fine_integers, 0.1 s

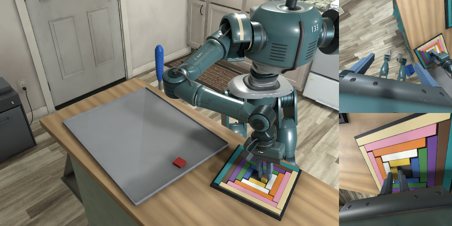R 487 -219 895, 15 17 -97, -66 -72 -23, 16. L 497 79 1182, 0 0 -100, 0 -100 0, 110. Base. Camera 1073 -611 1602, -80 12 -59, 15 99 0
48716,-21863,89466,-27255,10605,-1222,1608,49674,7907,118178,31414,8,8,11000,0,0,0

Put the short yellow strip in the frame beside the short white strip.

48838,-21634,88853,-27198,10581,-1271,1008,49660,7907,118188,31415,8,10,11000,-4,26,1
